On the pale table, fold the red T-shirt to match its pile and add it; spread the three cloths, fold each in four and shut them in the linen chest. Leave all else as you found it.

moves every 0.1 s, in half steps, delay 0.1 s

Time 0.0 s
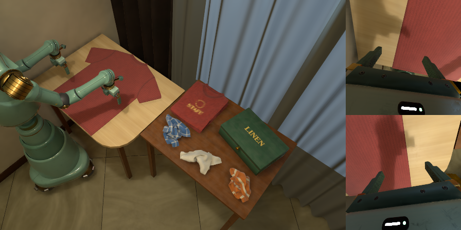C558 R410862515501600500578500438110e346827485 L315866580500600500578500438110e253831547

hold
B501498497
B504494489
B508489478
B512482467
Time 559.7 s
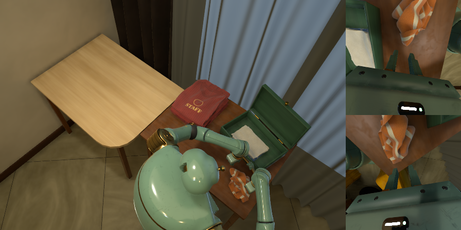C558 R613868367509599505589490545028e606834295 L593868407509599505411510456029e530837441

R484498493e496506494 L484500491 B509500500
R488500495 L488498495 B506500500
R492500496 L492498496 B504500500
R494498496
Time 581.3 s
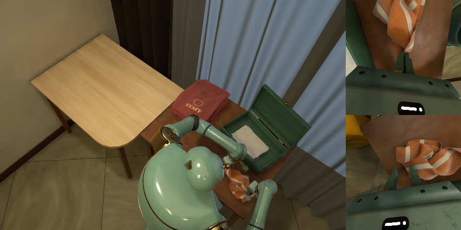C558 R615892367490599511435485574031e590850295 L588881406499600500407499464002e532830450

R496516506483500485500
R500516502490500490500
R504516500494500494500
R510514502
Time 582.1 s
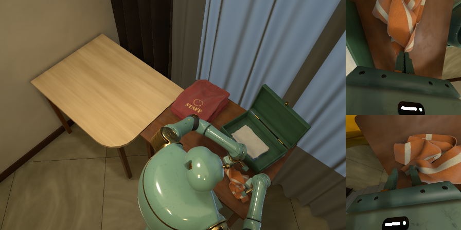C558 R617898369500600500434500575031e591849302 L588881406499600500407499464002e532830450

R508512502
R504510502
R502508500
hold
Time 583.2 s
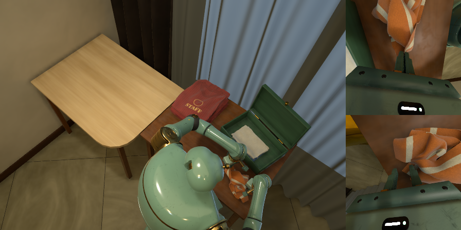C558 R619900370500600500434500575031e591849303 L588881406499600500407499464002e532830450

R498504500
R498504498
R500506498
hold
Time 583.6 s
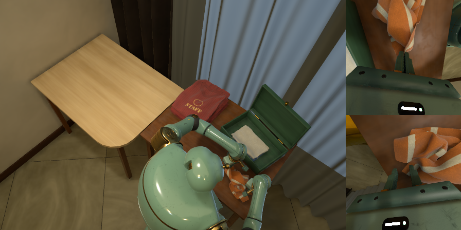C558 R619901370500600500434500575031e591849303 L588881406499600500407499464002e532830450

hold
hold
R498506498500500500500
R498506498506500506500
R500506498510500510500
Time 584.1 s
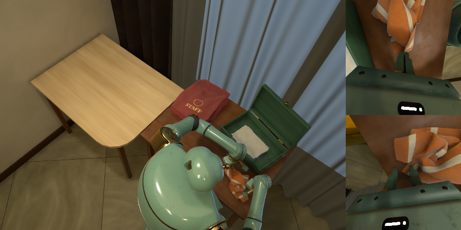C558 R619901370498600502434497575031e591849302 L588881406499600500407499464002e532830450

R500506498508500508500
R498506500504500504493
hold
R492506506502500502493
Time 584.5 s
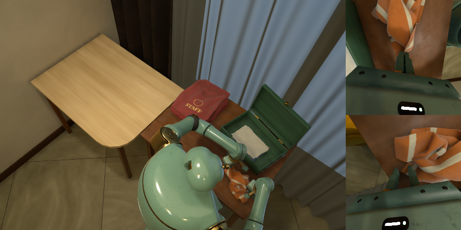C558 R619901370495600506434492575025e591849301 L588881406499600500407499464002e532830450

R492506508504500504500
R490504508504500504492
R488504511504500504500
R490502510504500504496
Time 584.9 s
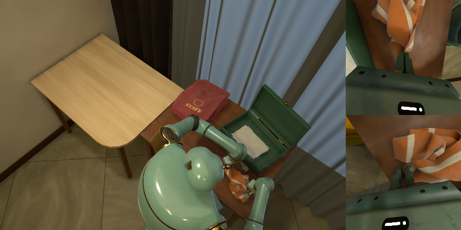C558 R619901370494600507434491575012e591849301 L588881406499600500407499464002e532830450

R490502510504500504500
R492502506504500504495
R494504504
R498504502502500502500
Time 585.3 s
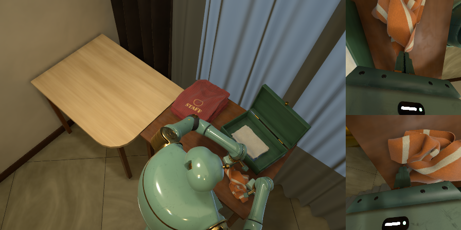C558 R617901372492599510435487575000e591849301 L588881406499600500407499463002e532830450

hold
R498504500
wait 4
R498502500498502498500
R498498498496504498500
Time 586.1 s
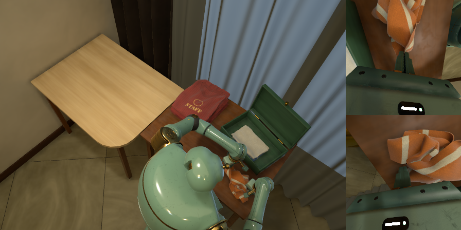C558 R617901372491599510435487575000e591849301 L588881406499600500407499464002e532830450

R498486496494508496500
R498474496492512494500
R498472496492512494500 L500498500
R498478498494508496500
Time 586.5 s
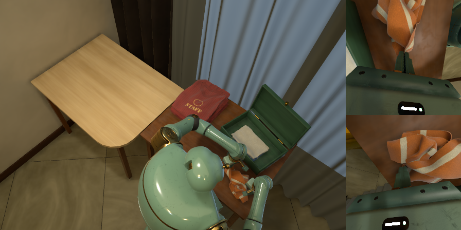C558 R617898372495600506440492579000e591849302 L588881406499600500407499464002e532830450

R498488498
hold
hold
R498500500500494500500
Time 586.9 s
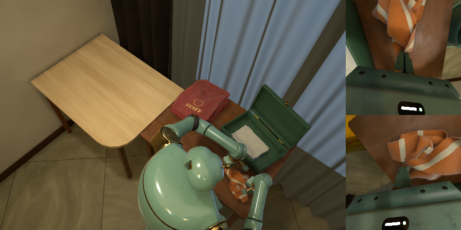C558 R616896371496600504442495581000e591849302 L588881406499600500407499464002e532830450

R498500502500488498511
R498500502498482496500
R498500502496476496508
R498500502498474496500
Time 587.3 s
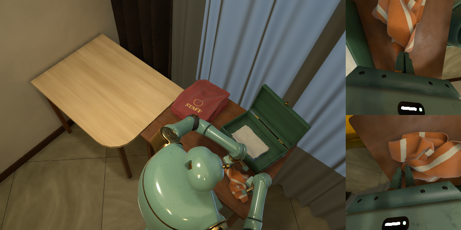C558 R616896372497600503435496576011e592848303 L588881406499600500407499464002e532830450

R498502502498474496504
R498506502498474498500
R498508502498472498500
R498512500500474498500
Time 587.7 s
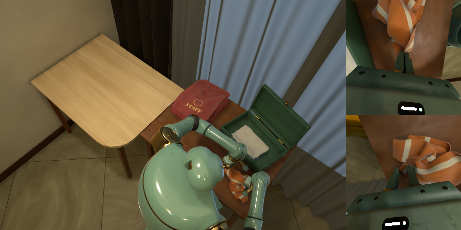C558 R616897372499600500421499562023e593847304 L588881406499600500407499464002e532830450

R498516500500476498500
R496516500500482500500
R498510502500488500500
R500506500
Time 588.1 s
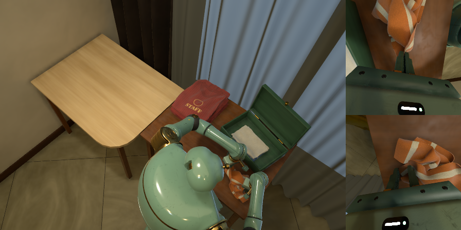C558 R615900372500600500412500547023e593847304 L588881406499600500407499464002e532830450

hold
hold
R498502500500500500500
hold
hold
R500504498
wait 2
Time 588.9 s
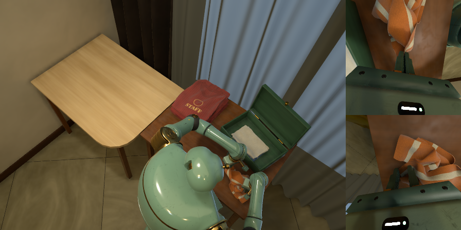C558 R616900373500600500410500544023e593847304 L588881406499600500407499464002e532830450

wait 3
R498506498504500508500
R498508498511500520500
R500506498511500522500
hold
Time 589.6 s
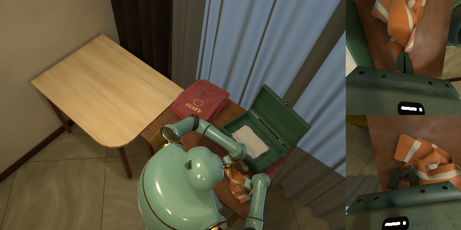C558 R615901373493600504411492544023e593847303 L588881406499600500407499464002e532830450

R500506498502502506500
R500508500502502506500
R498506500502500508494
R496506500502500506500
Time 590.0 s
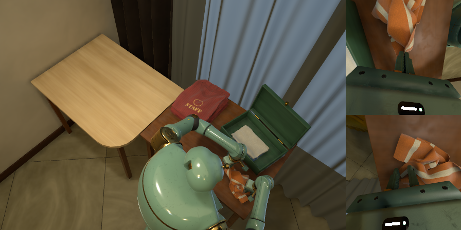C558 R615901373486599507412484544023e594847302 L588881406499600500407499464002e532830450

R494504502502500506496
hold
R494504500502500504497
R492504500502502504500
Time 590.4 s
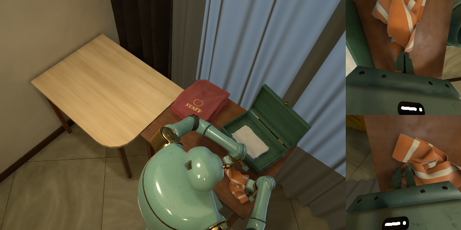C558 R615901373483598508412481543013e594847302 L588881406499600500407499464002e532830450

R492502500502502504497
R492504502502500506500
R494502502502500506495
R496504500
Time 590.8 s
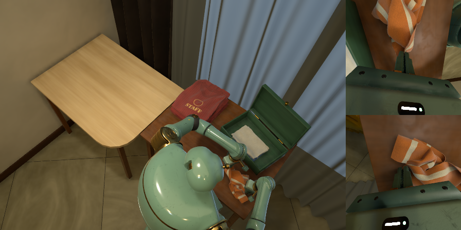C558 R614901374480597510413477543000e594847302 L588881406499600500407499464002e532830450

R498504500500500502500
hold
hold
hold
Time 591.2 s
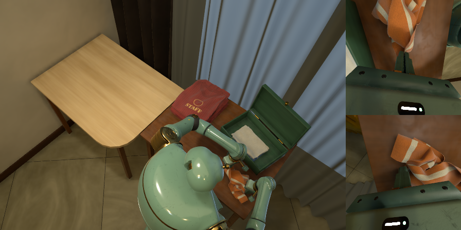C558 R613901374479597511413476543000e594847302 L588881406499600500407499464002e532830450

R500504496
R506502494
R510502492
R512502489
R513502487
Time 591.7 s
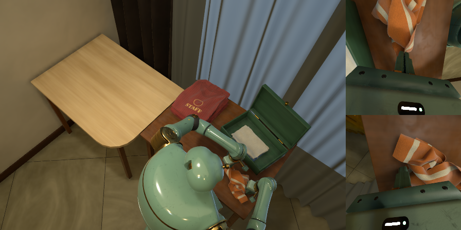C558 R615901373478597511413476543000e594847302 L588881406499600500407499464002e532830450

R514502489
R512502489
R512502489
R514502489
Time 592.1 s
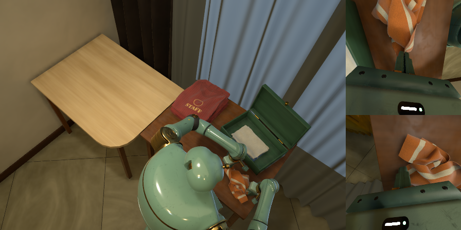C558 R617901370478597511413476543000e595846300 L588881406499600500407499464002e532830450

R514502489
R512502489
R512502489
R510502492
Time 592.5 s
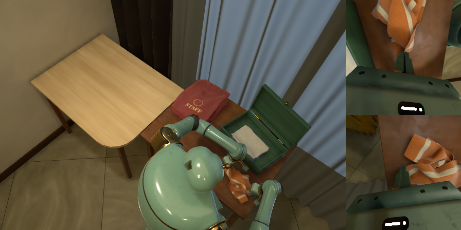C558 R620901369478597511413476543000e596846300 L588881406499600500407499464002e532830450

R506502494
hold
hold
hold
R498502500500500500512
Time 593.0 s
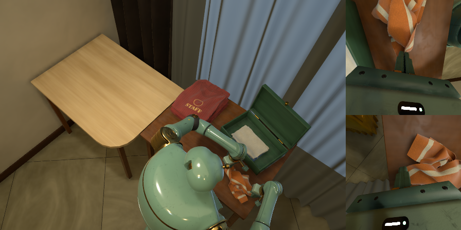C558 R621901368478597511413476543000e596845299 L588881406499600500407499464002e532830450

R494500502500500498500
R492502500498500496510
R490502502496500496500
R492504502496502494505
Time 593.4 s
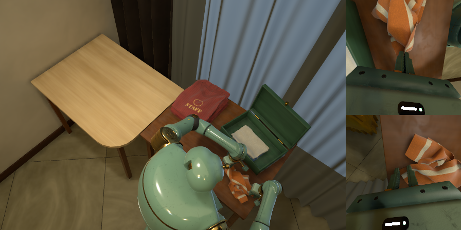C558 R620900368480597511413477543020e596846299 L588881406499600500407499464002e532830450

R492502502496500490500
R494504500493500486500
R496504500491500482500
R496504500489500482500
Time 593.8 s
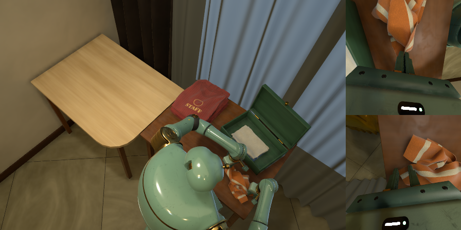C558 R619900369487599507411485544025e595846299 L588881406499600500407499464002e532830450

R498504500491500482500
R500502500493500488500
R500500500498500494500
R500500500
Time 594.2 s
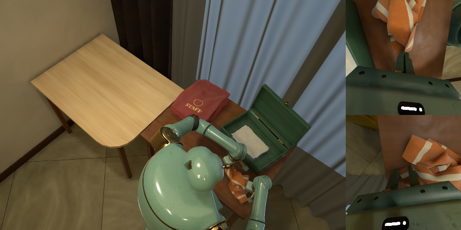C558 R618901369499600500410499544025e594847301 L588881406499600500407499464002e532830450

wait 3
R500502500
hold
R500504500
hold
R500506498
hold
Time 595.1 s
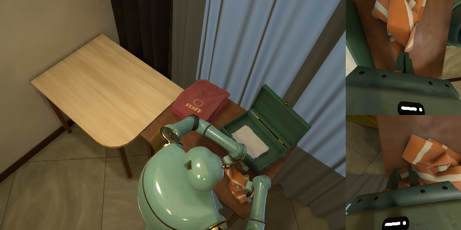C558 R618901369500600501410499544025e594847300 L588881406499600500407499464002e532830450

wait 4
R500504500498500500495
hold
R498506498
hold
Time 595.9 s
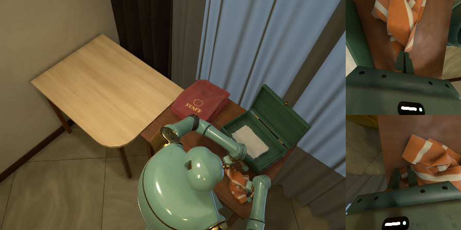C558 R619901369500600500410500544021e594847301 L588881406499600500407499464002e532830450

R500506498500500500495
hold
hold
hold
R500504498500500500496
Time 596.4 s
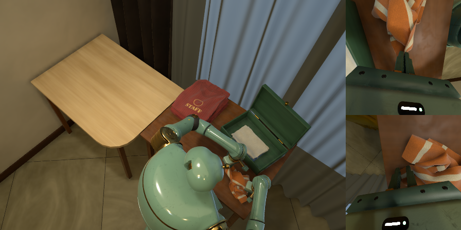C558 R619901369500600501410500544016e594847301 L588881406499600500407499464002e532830450

hold
R498506498
hold
R498506498498500500496
hold
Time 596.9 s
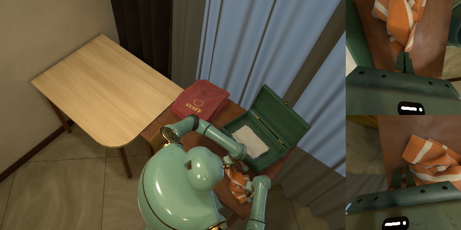C558 R619901369500600501410500544008e594847300 L588881406499600500407499464002e532830450

hold
hold
R500506498500500502497
hold
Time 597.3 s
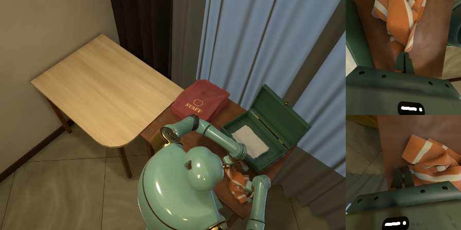C558 R619901369500600500410499544002e594847301 L588881406499600500407499464002e532830450

R500506498500500500506
hold
R498506498500500500495
hold
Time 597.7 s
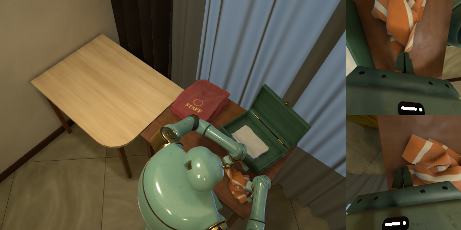C558 R619901369500600501410499544000e594847300 L588881406499600500407499464002e532830450

hold
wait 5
R504504496 L502500496
R508504494 L506500492
R514504489 L509498488
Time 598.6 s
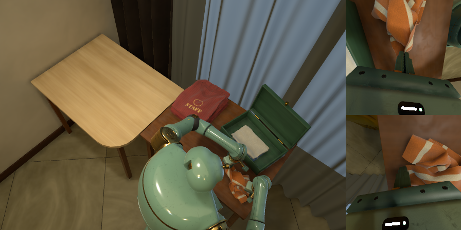C558 R619901369500600501410499544000e594847300 L588881405499600500407499464002e532830450

R519504485 L511498485
R521504483 L513500481
R521504483 L513500479
R521504483 L513500481
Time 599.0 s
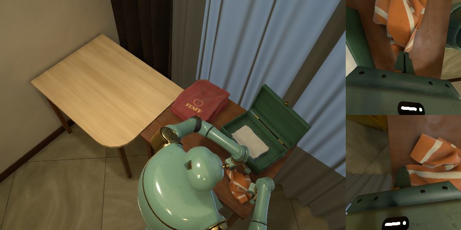C558 R623901366499600501410499544000e596846298 L591881402499600500407499463002e536830447

R519504483 L513500483
R515504485 L509500488
R512504489 L506498490
R506504494
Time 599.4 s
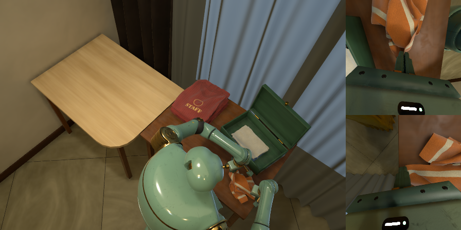C558 R626901363499600501410499544000e597845297 L593881399499600500407499463002e538830445

L502500498
hold
hold
R500498498
R500490498500502502510
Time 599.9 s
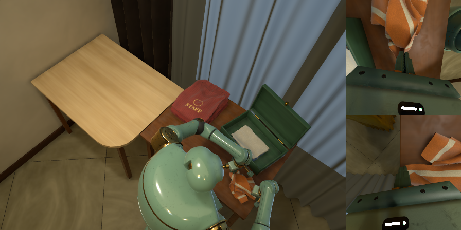C558 R627901363499600501410499544000e597845296 L594881398499600500407499464002e538830444

R502486500504506510509
R506486500509510520504
R510490500513512523500
R512492499513514525509
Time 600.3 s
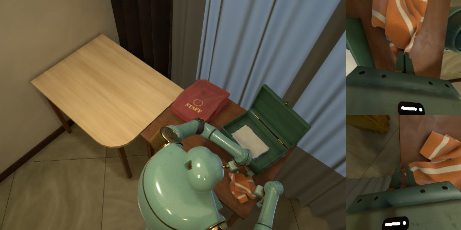C558 R628898363488599507414486550014e599843296 L594881398499600500407499464002e538830444

R510496498513514523500
R506498498515512523511
R504502496517510523500
R504504496517510523510
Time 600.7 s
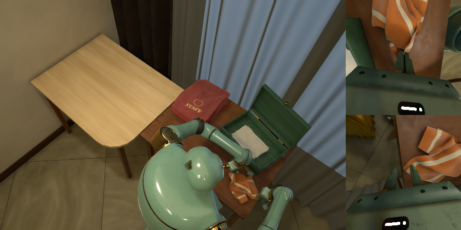C558 R630898362471594520424465554034e600842295 L594881398499600500407499464002e538830444

R502506498517512523500
R500508500517512523511
R496516502519512521500
R494520504517510519505
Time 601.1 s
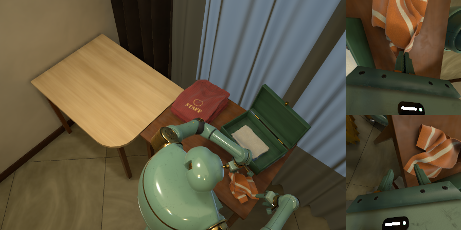C558 R630901362458584535436446554055e600843295 L594881398499600500407499464002e538830444

R496518502513508515500
R498514500511506512500
R498508500
hold
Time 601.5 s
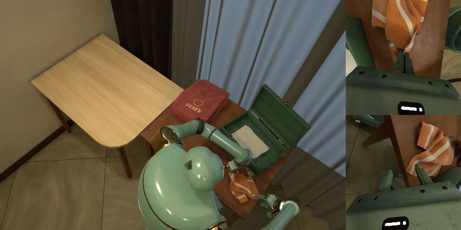C558 R630904363453577543444436552060e599843297 L594881398499600500407499464002e538830444

hold
R496500502
R494502504
R494504504
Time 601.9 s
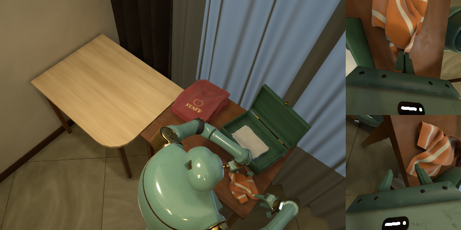C558 R629904363453577543444436552060e599844297 L594881398499600500407499464002e538830444

R494504502
R496502502
hold
hold
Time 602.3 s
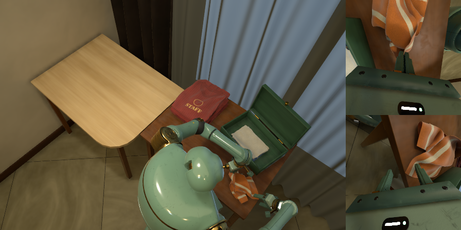C558 R628905364453577543444436552060e598844298 L594881398499600500407499464002e538830444

R500500500
R500502500
R500504500
hold
hold
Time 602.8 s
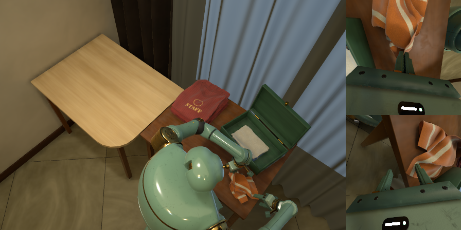C558 R628905364453577543443436552060e598844298 L594881398499600500407499464002e538830444

R498500500
hold
hold
hold
hold
R500500498
R500502498
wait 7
R498502500
hold
hold
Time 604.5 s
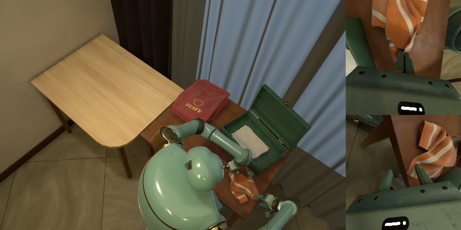C558 R628906364453577543444436552060e598844298 L594881398499600500407499464002e538830444

R500502500
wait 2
R502502498
R506502496 L502498496
R510502492 L506498494
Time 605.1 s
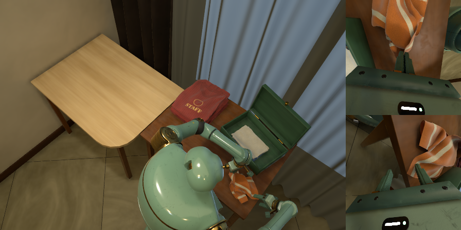C558 R629906363453577543444436552061e599843299 L594881398499600500407499463002e539830444

R512502489 L508500492
R515502487 L508500490
R515502487 L508498490
R512502489 L506498494
